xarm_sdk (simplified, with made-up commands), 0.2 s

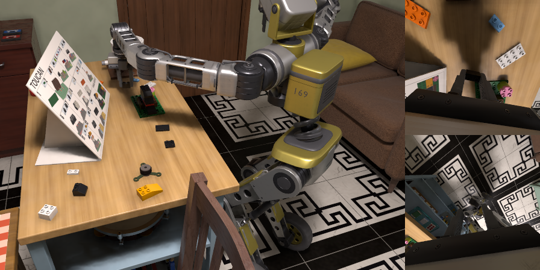R 270 -300 1026, 0 0 -100, -76 -65 0, 42. L 592 230 865, 0 0 -100, -72 -69 0, 31. Base. Camera -429 1032 1509, 51 -64 -57, -78 -63 2
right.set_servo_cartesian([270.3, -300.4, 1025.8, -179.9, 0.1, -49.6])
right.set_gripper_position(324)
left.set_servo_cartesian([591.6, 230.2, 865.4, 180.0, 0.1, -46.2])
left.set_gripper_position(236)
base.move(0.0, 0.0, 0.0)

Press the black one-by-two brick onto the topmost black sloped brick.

right.set_servo_cartesian([270.3, -300.3, 1025.8, -179.9, 0.1, -49.6])
left.set_servo_cartesian([573.1, 232.7, 907.3, 180.0, 0.0, -42.1])
left.set_gripper_position(144)
